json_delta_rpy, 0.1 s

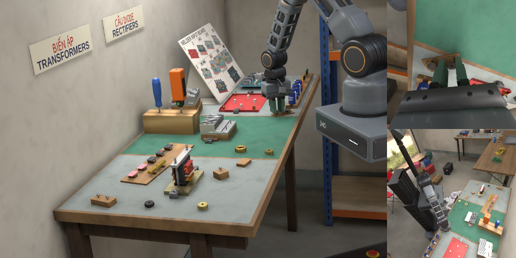R 189 -371 25, 0 0 -100, 100 -1 0, 19. Base. Camera 948 1360 644, -23 -91 -33, -95 28 -10

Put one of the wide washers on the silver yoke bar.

{"arm": {"position": {"x": 0.8, "y": -0.4, "z": 12.9}, "rotation": {"roll": -0.6, "pitch": -0.2, "yaw": 0.0}, "grip": 0.14}}
